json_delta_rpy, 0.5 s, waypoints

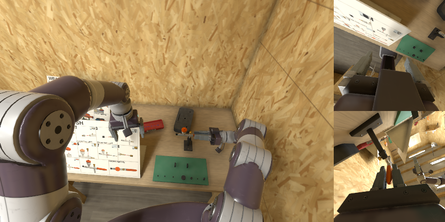R 478 -258 114, 24 97 0, -93 23 28, 20. L 407 71 291, 0 0 -100, 0 -100 0, 94. Base. Camera 22 -16 812, 68 -12 -72, -17 -99 0

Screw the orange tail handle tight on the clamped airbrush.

{"right": {"position": {"x": -3.9, "y": 1.2, "z": -0.9}, "rotation": {"roll": -25.9, "pitch": -58.8, "yaw": 14.7}}, "left": {"position": {"x": 0.2, "y": 0.2, "z": -0.1}, "rotation": {"roll": -0.1, "pitch": -0.1, "yaw": 0.0}}, "base": {"forward": 0.0, "left": 0.1, "turn_left": 0.0}}
